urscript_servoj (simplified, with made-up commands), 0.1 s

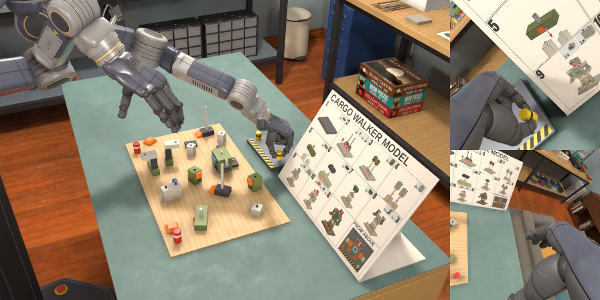R joints -66 83 51 102 -71 -97 -26, 483 -61 411, 0 0 -100, 100 0 0, 96, tips 15 -12 123, 21 106 124, 4 106 125, -13 107 122, -28 104 102. L joints 33 65 -87 37 43 -43 49, 689 369 51, 0 0 -100, -89 -46 0, 4, tips 15 -34 124, 15 -61 125, 7 -45 63, -10 -43 56, -22 -41 51. Torso joints 697. Base. Camera 827 -809 914, -20 78 -59, 97 25 -1
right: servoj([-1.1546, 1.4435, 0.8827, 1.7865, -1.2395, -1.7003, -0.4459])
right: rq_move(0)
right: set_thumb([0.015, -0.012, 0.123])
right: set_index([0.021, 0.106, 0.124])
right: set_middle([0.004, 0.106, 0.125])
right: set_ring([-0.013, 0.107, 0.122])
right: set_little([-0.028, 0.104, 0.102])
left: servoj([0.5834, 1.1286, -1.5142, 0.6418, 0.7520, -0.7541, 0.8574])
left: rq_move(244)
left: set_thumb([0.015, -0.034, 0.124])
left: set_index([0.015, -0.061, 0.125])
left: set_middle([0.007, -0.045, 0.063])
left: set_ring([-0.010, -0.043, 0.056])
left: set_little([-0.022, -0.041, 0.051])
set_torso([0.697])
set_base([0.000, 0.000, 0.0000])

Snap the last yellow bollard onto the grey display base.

right: servoj([-1.1531, 1.4437, 0.8836, 1.7854, -1.2389, -1.7001, -0.4464])
left: servoj([0.5826, 1.1251, -1.5160, 0.6382, 0.7455, -0.7468, 0.8632])
left: rq_move(255)
left: set_thumb([0.016, -0.048, 0.119])
left: set_index([0.018, -0.047, 0.120])
left: set_little([-0.021, -0.041, 0.051])
set_base([0.000, 0.000, -0.0003])
